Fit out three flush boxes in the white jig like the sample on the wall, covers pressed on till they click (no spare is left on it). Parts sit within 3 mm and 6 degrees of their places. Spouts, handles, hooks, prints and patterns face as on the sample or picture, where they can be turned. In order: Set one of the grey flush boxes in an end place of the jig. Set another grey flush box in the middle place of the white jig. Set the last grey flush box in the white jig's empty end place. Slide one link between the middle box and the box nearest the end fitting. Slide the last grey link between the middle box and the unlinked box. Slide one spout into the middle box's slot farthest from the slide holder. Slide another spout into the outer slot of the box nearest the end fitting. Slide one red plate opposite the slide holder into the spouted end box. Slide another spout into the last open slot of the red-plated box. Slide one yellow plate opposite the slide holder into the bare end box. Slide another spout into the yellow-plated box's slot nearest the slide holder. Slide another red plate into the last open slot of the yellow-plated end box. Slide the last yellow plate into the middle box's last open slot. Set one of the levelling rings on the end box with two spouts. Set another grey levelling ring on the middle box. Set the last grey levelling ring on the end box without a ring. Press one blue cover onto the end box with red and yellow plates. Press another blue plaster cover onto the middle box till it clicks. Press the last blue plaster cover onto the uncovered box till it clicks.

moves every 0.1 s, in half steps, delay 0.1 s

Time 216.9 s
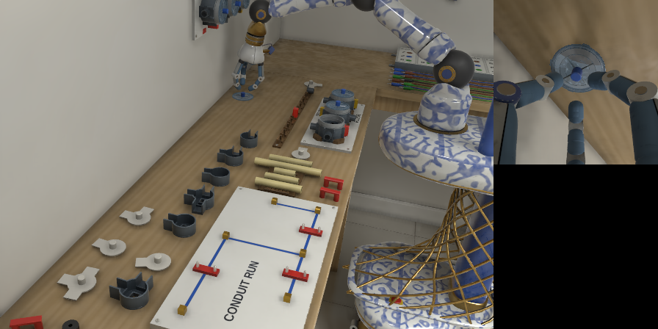C529 R508646664483598506521509403031t500476647i520512647m479512646e597567653

R497540507
R499532504
R500512502
R500500502
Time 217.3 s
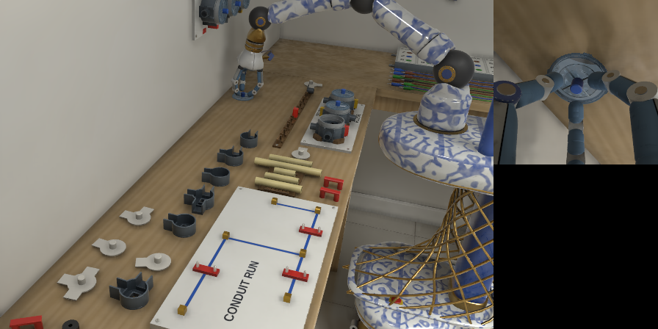C529 R507652665483598506520509402031t500476647i520511647m479512646e597569654

hold
R500500500t500503500i498499500m502499500
Rt500505500i496498500m504498500
hold
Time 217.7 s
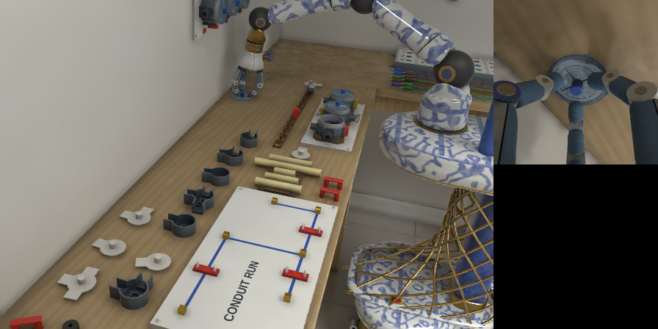C529 R507652665483598506520509402029t500478647i519511647m480512646e597569654

Rt500505500i496498500m504498500
Rt500505500i496497500m504497500
Rt500505500i496497500m504497500
Rt500505500i496497500m504497500
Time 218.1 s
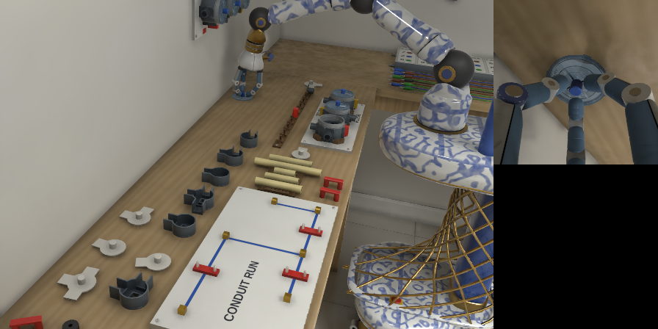C529 R507652665483598506520509402018t500484647i515508647m485509646e597569654

Rt500505500i495498500m504498500
Rt500505500i495498500m504498500
Rt500499500i497499500m500500499
Rt500505497i494496496m507496496
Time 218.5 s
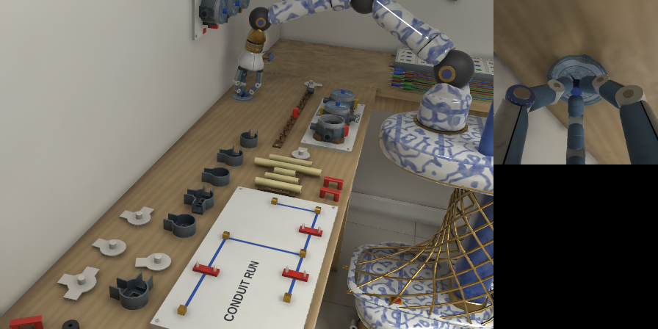C529 R507652665483598506520509402011t500488647i511507648m487508647e597569654

Rt500509494i488493492m513492492
Rt500510495
Ri490494494m512493494
hold
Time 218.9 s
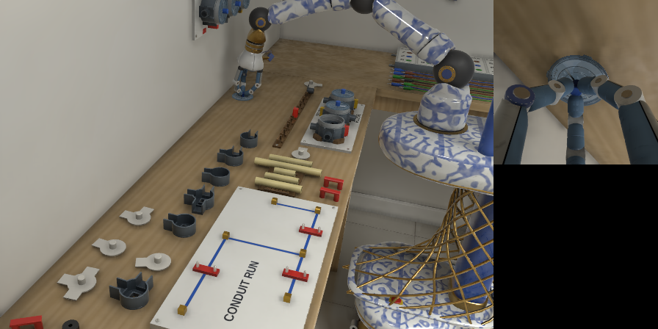C529 R507652665483598506520509402008t500489646i510505646m488507646e597569654

hold
R508468498e513484505
R513434495
R519414494
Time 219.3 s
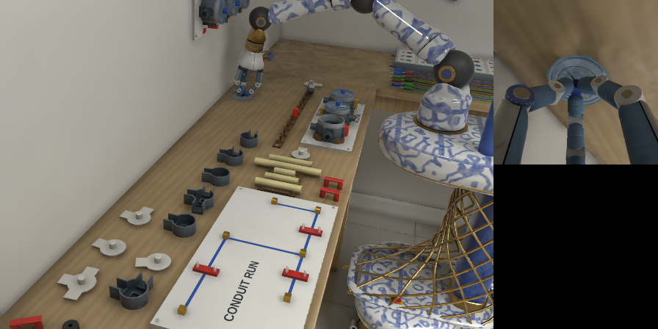C529 R508647665482598506520510402008t500489646i510505646m488507646e599565654

R522414489498506500500
R534428470493532497500t500510495i488494492m513492492
R548450447487560497500t500511494i486493491m514491491
R554474431484580493500t500512493i485492490m516491490
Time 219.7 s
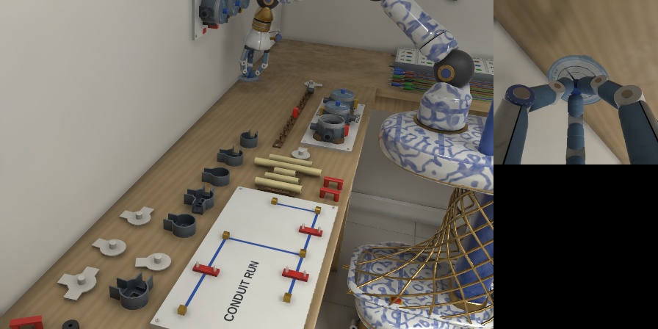C529 R516631659484599505498505400008t500489646i510505646m488507646e606554650

R557492426482590494500t500512494i485492491
R559500424484596491500
R559500424486596491500
R559500422488596490500
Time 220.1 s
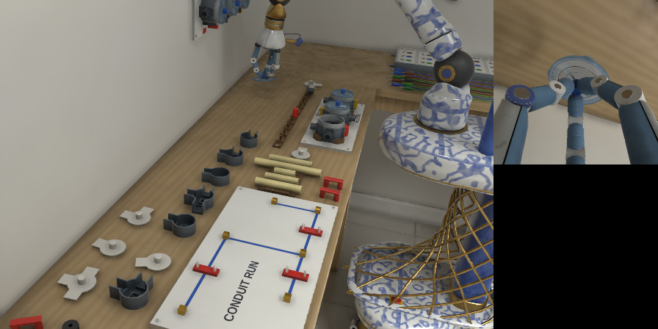C529 R527630645491600503444497417007t500489646i510505646m488507646e612543641

R557502422490596490500
R559502422491596488500
R559500422493596487500e522474460
R557500424495596487500
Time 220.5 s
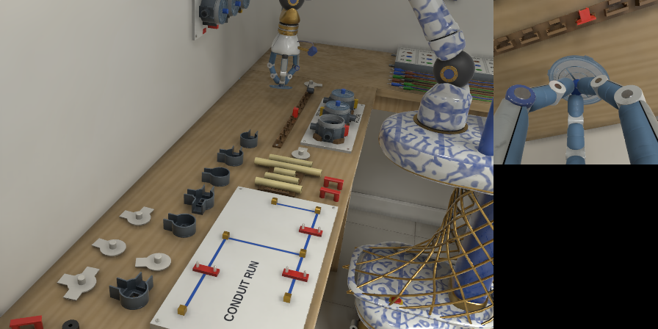C529 R540630629499600500404499473007t500489646i510505646m488507646e617536630

R559500424497596486500
R559500424499596486500
R559500424501596485500
R557500424502596483500
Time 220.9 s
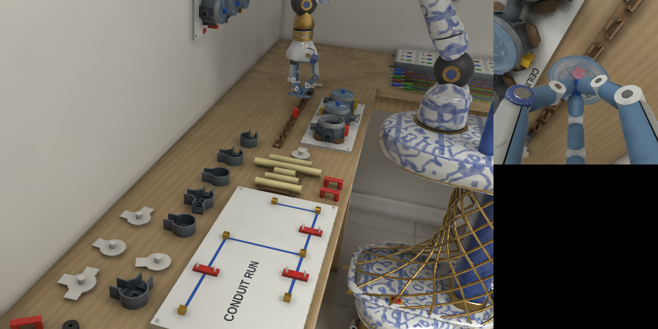C529 R552630613507600496409507541007t500489646i510505646m488507646e622532621

R557500424504594483500
R557504424506594482500
R554508429507588484500
R543520443507570486500
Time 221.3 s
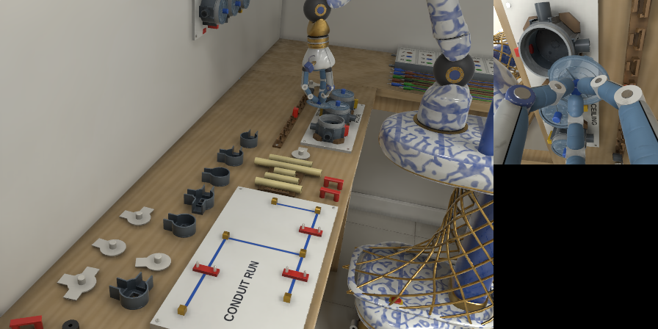C529 R566631595516598492463513592007t500489646i510505646m488507646e626529614

R529530463506548489500
R515524482503526493500
hold
Rt500508497i490496495m511493494
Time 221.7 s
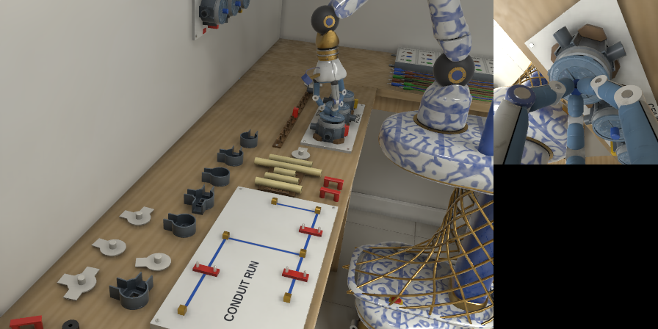C529 R571635590519598491486511598007t500489646i510505646m488507646e625530613

hold
R498500500t500508496
R498502500499498496500i490495494
R498506502499498494500
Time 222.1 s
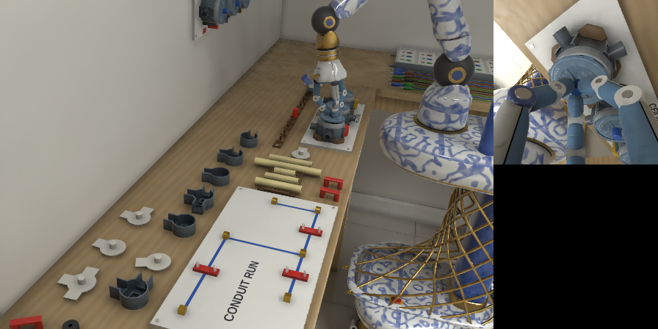C529 R570635591519598491485512598008t500489646i510506646m488507646e624530613

R497506503498498492500
R498506502499498494500
R498510502499498496500
R500512500
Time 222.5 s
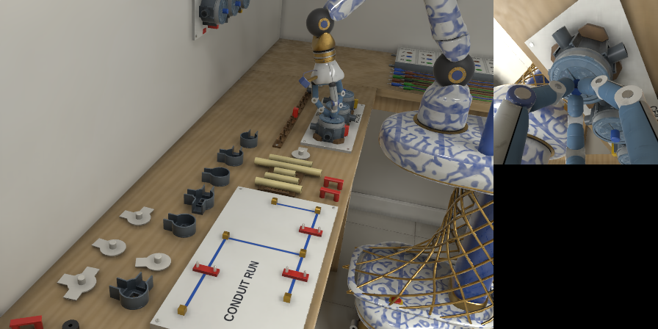C529 R570637591524597491485513598008t500489646i510506646m488507646e621532614

R500510500
Rt499509495i489494494m514493492
Rt499511494i488493493m516492491
Rt499512494i486492492m517492490
Rt500509496i490494494m513494493
R500504500t500503499i496498498m504498498
Rt500499500i501500500m499500500
Rt500499500i501501500m499501500
Rt500498500i502501500m499501500
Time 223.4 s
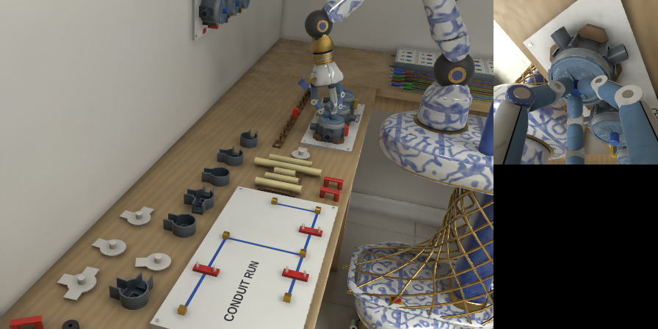C529 R570637591524597491484514598010t500488646i510506646m486507646e620532614

Rt500498500i502502500m499501500
Rt500493500i506504501m496503500
R502500500501500506500t500492500i510506501m494505500
R504500499505500513500i511507502m495504500
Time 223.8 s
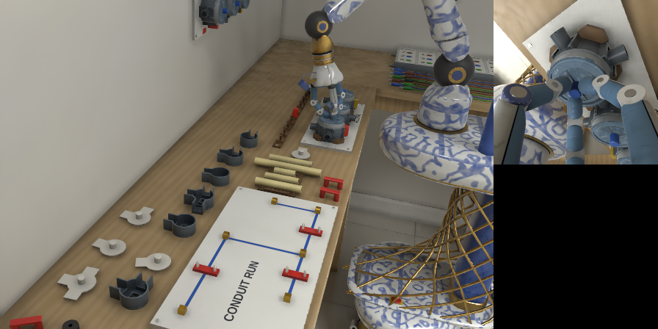C529 R570638591524597491484513598016t500483646i511506644m483509646e621531614

R504498499506500517500i512507502m498502500
R502500500506500517500i510506503
R502500500506500519500i509505503
R504500499506500519500
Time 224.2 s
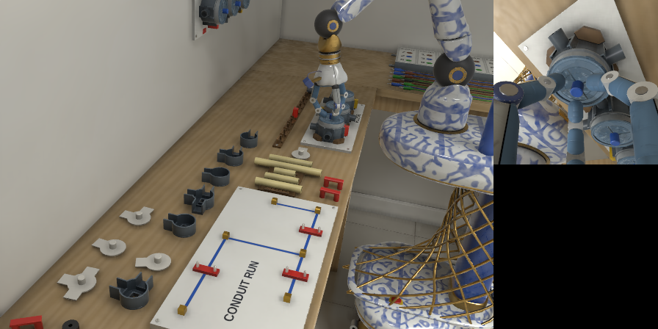C529 R570638591512599495483508598028t500478646i519511645m480511646e628528612

R504500499506500517500i506504503
R502500500505500513500
R502500500504500509500i503502502
R502500500501500504500i501501501
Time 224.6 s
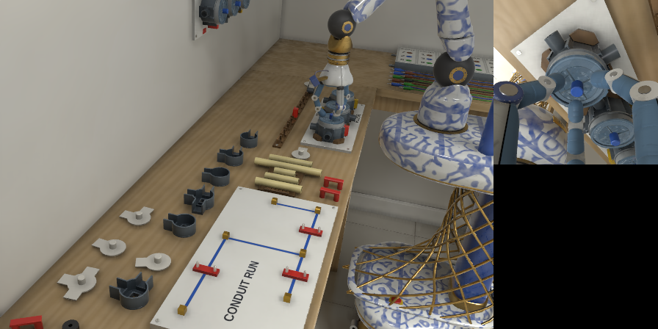C529 R571637591501600498483502598032t500478646i524514647m480511646e634526610

R500500500i500500501
Ri498499500
Rt500502500i497498499m502499500
Rt500505500i493496499m504498500
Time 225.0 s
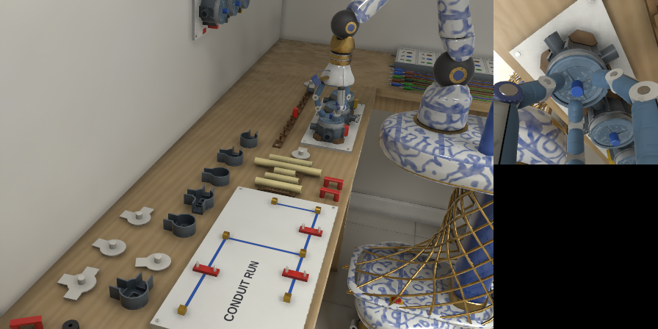C529 R571637591500600499483501598031t500478646i523514648m480511646e634526610

Ri493496499
Rt500505500i494496499m504498500
Rt500505500i495497499m504498500
Rt500505500i495497500m504498500
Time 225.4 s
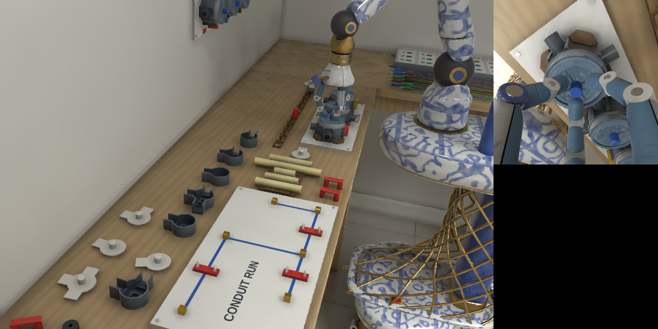C529 R571637591500600498483501598019t500484646i516509647m484509646e634526610

Rt500505500m504498500
Rt500505500i496498500m504497500
Rt500499500i495497500m500499500
Rt500503499i496497498m503498498
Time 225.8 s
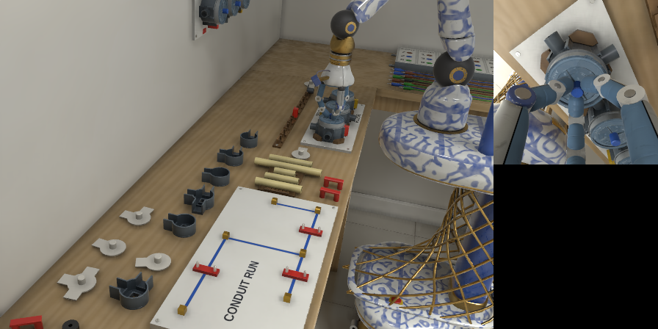C529 R571637591500600498483501598011t500488647i512507647m487508647e634526610

Rt500508496i490494494m510494494
Rt500513493i486492491m515492491
R500502500t500509495i489494493m512494493
R500510500
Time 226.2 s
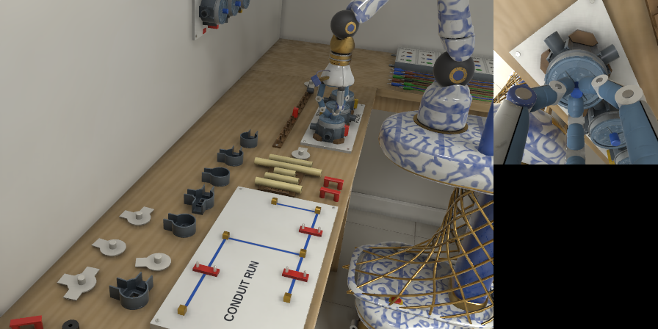C529 R571638591500600498483501598008t500490646i511506646m488507646e634526610

R500518500m511493494
R500526500t500508496i489494494m512493494
R500532500t500510495i487493493m513492493
R500530502t500511495i485492492m515491492
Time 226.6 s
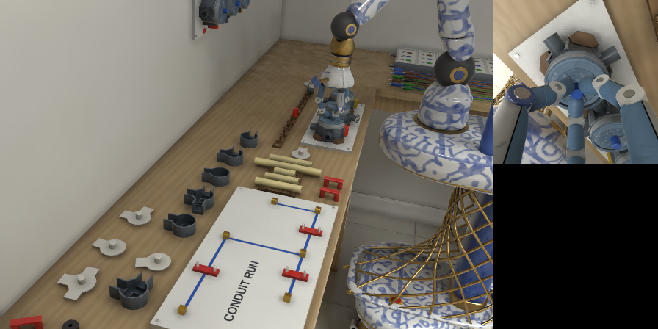C529 R571639591499600498482501598008t500490645i511506645m488507645e633527610

Rt500511495
Ri485491492
R500532502
R500528502t500508496i488493494m512493494
R500516502t500503499i496498499m504497499
R500504502t500499500i501500500m499500500
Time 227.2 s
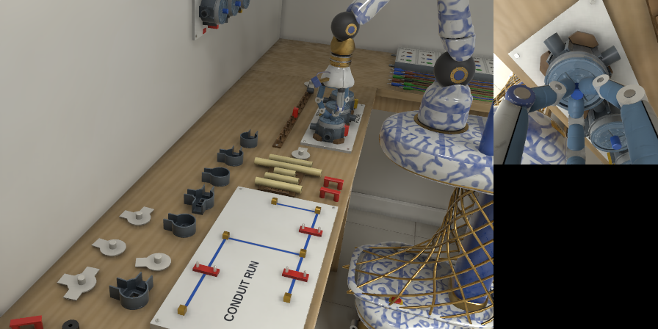C529 R571639591499600498482501598008t500490645i511506645m488507645e633527610

R500502502t500499500i501501500m499501500
Rt500498500i502501500m498501500
Rt500498500i502502500m498501500
Rt500492500i505504500m495503500
Rt500489501i507505501m492505501
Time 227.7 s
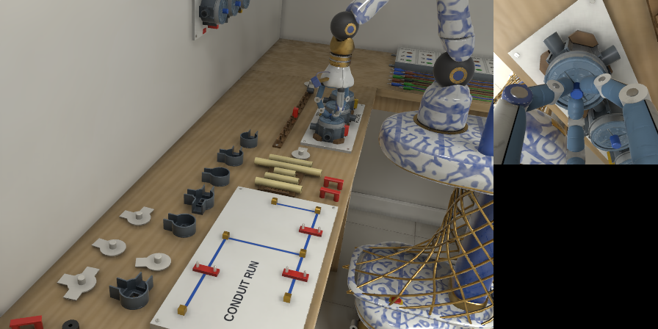C529 R571639591500600498483501598016t500485645i514508645m485509645e633527610

R500500500t500488502i508505502m491505502
R500490500t500490502i508505502m491505502
R500478500t500493501i507504502m493504502
R500470500t500499500i501500500m499501500
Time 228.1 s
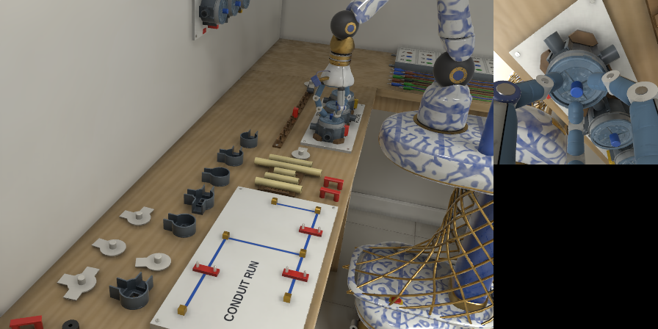C529 R571636591500600498483501598036t500474647i522513647m476514647e635526610

R500470500t500508498i491495497m509495497
R500480500t500502500i498499500m502499500
Rt500502500i499499500m503498500
Rt500502499i497498499m503498499
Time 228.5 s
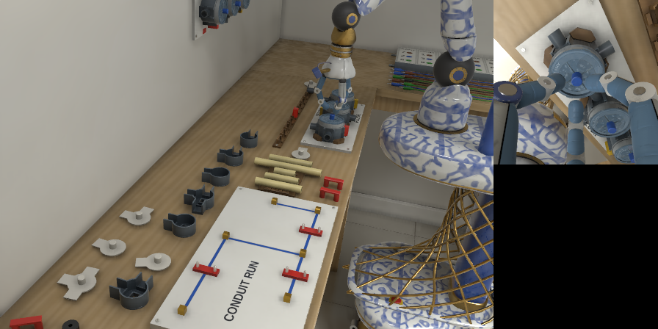C529 R571632591500600498482501598029t500477646i518511646m480512646e637525610

Rt500501501i501500501m500500501
R500496500t500499500i499500500m499500500
R502472500t500495501i505503501m495502501
R506442499t500489501i510506501m491505501
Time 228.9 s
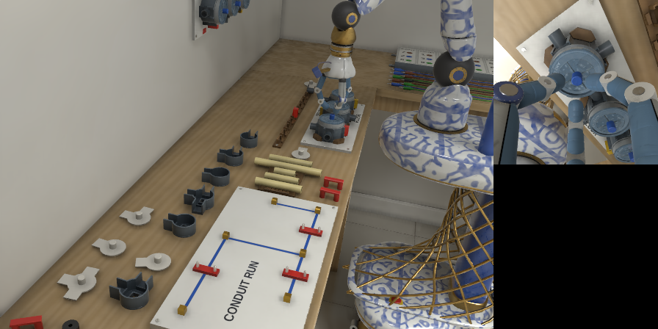C529 R571630591500600498482501598029t500477646i518511646m480511646e639525610

R521422493t500486500i514508500m488507500
R536418488t500488500i512507500m490506500
R553424482
R563430480m497502500
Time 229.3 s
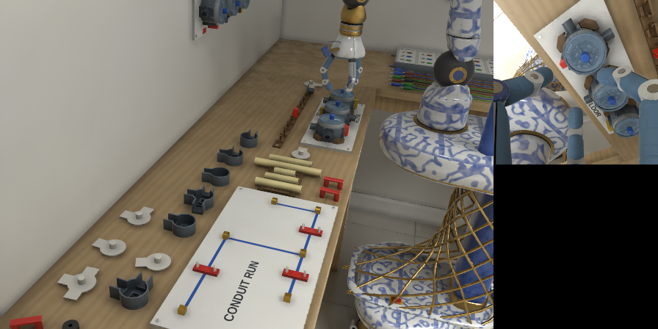C529 R578613589499600498482501598057t500463647i532518647m469518646e653523608

R559446481
R546460486
R525478491
hold
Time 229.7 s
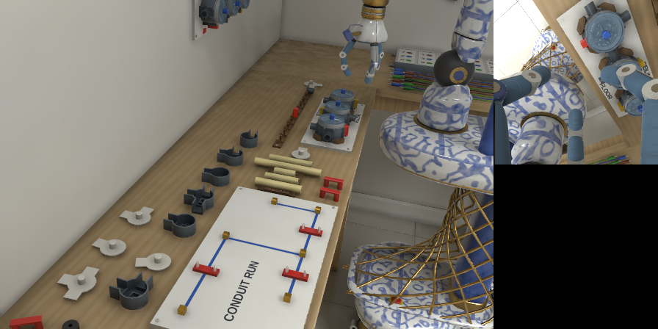C529 R588604585499600498482501598059t500462647i533519647m467519646e665523607

hold
hold
hold
hold
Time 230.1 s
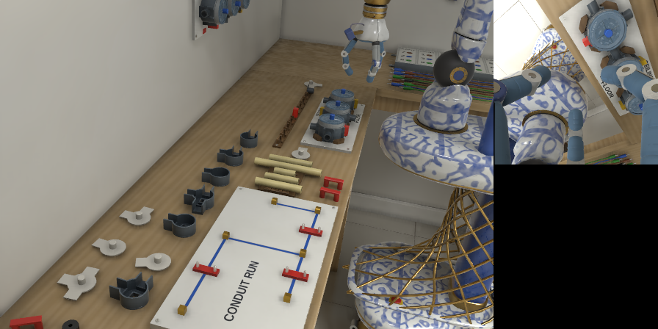C529 R588605585500600498482501598059t500462647i533519647m467519646e664523607

hold
hold
hold
hold
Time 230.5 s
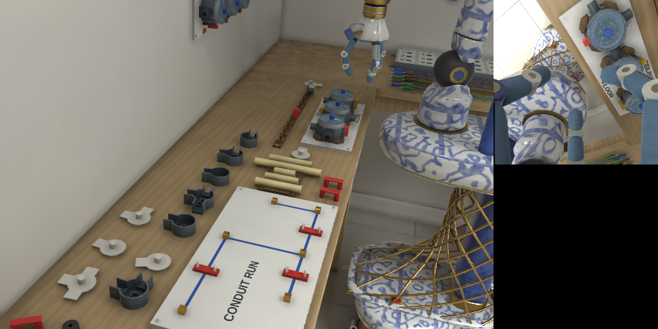C529 R588605585500600498482501598059t500462647i533519647m467519646e664523607

hold
hold
hold
hold
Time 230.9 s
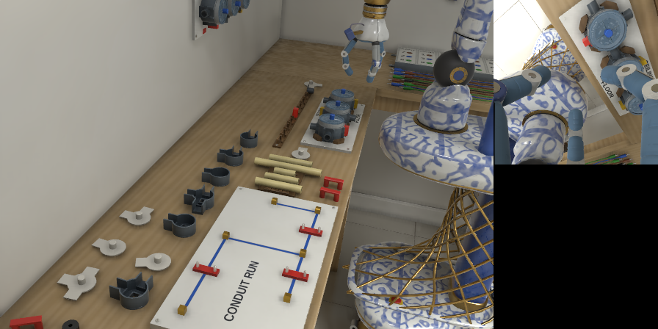C529 R588605585500600498482501598059t500462647i533519647m467519646e664523607

done
